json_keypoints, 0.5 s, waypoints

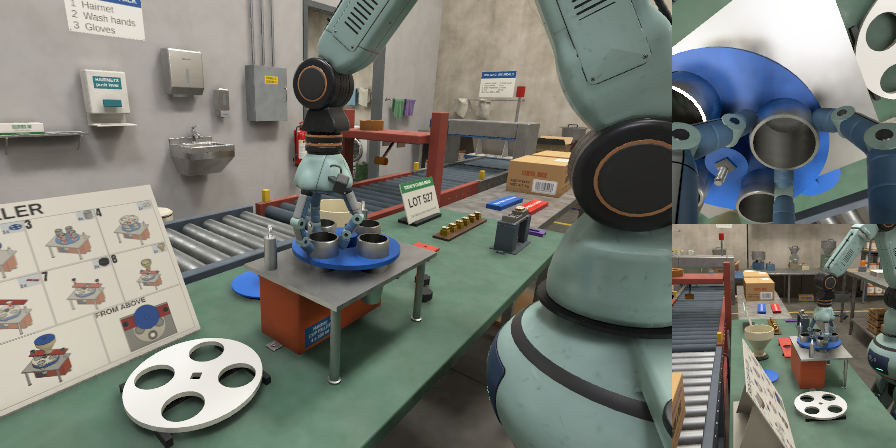R 390 -10 202, 0 -1 -100, 97 24 0, 50, tips 0 -33 146, 29 17 146, -28 16 146. Base. Camera 101 548 426, 41 -86 -30, -90 -44 2
{"arm": {"points": [390.8, -9.0, 321.8, 356.4, -18.1, 202.0, 424.3, -1.2, 201.7], "thumb": [0.0, -33.0, 146.3], "index": [29.5, 16.7, 146.2], "middle": [-27.9, 16.1, 146.0]}, "base": [0.0, 0.0, 0.000]}

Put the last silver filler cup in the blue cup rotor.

{"arm": {"points": [390.8, -9.0, 319.0, 362.9, -16.5, 199.1, 418.1, -2.8, 198.9], "thumb": [0.0, -33.5, 146.3], "index": [29.5, 17.1, 146.0], "middle": [-28.3, 16.3, 146.0]}, "base": [0.2, -0.1, 0.000]}
